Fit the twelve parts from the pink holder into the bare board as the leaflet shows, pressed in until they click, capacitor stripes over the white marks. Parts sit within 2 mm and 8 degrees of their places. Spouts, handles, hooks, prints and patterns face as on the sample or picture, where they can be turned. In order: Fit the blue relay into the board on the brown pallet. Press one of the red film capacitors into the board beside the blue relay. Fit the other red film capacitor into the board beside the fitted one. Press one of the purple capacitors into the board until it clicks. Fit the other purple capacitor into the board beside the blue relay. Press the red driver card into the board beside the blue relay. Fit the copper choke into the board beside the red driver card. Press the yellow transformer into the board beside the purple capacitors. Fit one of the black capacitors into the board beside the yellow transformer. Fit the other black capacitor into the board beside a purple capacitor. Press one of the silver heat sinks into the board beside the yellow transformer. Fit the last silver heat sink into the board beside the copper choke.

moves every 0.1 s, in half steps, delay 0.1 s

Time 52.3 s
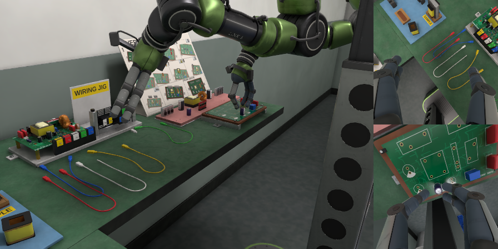C521 R550587525505600505580493560024t500479645i512520646m488520647e644516513 L465552411452587487484506598126t500575645i512426647m488426647e567518446

R351498525494476504500
R335500527494474504500
R331498527496472505500
R349502524496476505500
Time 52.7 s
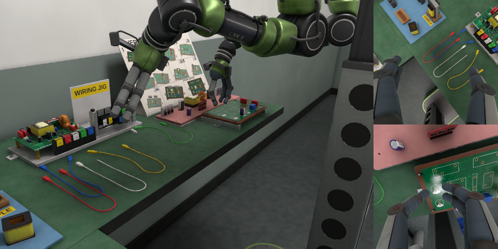C521 R528586528503600502572497570024t500479645i512520646m488520647e622521518 L465552411452587487484506598126t500575645i512426647m488426647e567518446

R382508518496480505500
R424518512497486503500
R463522506
R486520503
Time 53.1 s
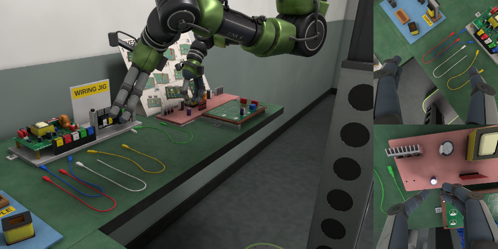C521 R505587532501600500562499578024t500479645i512520646m488520647e599520524 L465552411452587487484506598126t500575645i512426647m488426647e567518446

hold
hold
hold
hold
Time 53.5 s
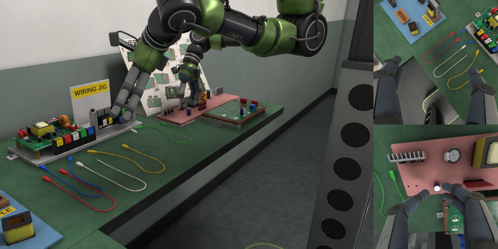C521 R503590532501600500561500579024t500479645i512520646m488520647e596520525 L465552411452587487484506598126t500575645i512426647m488426647e567518446

R503506499
R503512499
R503520499
R503524499
R502524501
